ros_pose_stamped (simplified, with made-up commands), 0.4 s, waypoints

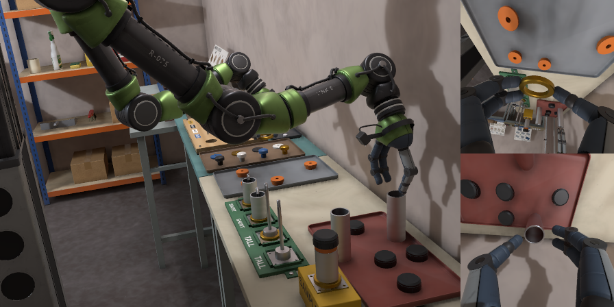R 682 -229 982, -1 2 -100, -6 100 2, 47, tips 0 -33 145, 12 32 146, -12 31 146. L 581 254 972, -15 -43 -89, 98 -17 -8, 41, tips 0 29 129, 12 -30 130, -12 -27 130. Base. Camera 68 -1099 1439, 27 91 -33, 94 -31 -10
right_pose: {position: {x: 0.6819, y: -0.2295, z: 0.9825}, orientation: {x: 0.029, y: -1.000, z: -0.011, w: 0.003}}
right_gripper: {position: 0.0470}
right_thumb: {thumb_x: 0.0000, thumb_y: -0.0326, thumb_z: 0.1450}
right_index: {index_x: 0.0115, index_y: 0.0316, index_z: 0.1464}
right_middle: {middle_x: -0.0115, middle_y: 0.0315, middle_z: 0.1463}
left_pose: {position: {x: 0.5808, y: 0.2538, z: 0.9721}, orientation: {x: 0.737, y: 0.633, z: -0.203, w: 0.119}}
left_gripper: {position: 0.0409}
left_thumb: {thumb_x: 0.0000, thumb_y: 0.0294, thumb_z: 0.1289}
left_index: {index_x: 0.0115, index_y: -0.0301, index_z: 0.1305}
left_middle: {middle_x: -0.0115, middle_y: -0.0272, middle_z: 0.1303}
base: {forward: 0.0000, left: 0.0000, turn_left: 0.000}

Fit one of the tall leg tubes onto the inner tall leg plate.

right_pose: {position: {x: 0.6872, y: -0.2346, z: 0.9136}, orientation: {x: 0.018, y: -1.000, z: -0.012, w: -0.001}}
right_gripper: {position: 0.0472}
right_thumb: {thumb_x: 0.0000, thumb_y: -0.0324, thumb_z: 0.1450}
right_index: {index_x: 0.0115, index_y: 0.0320, index_z: 0.1464}
left_pose: {position: {x: 0.5803, y: 0.2538, z: 0.9724}, orientation: {x: 0.737, y: 0.633, z: -0.203, w: 0.119}}
left_gripper: {position: 0.0256}
left_thumb: {thumb_x: 0.0000, thumb_y: 0.0194, thumb_z: 0.1249}
left_index: {index_x: 0.0115, index_y: -0.0187, index_z: 0.1265}
left_middle: {middle_x: -0.0115, middle_y: -0.0184, middle_z: 0.1270}
base: {forward: 0.0000, left: 0.0001, turn_left: 0.000}
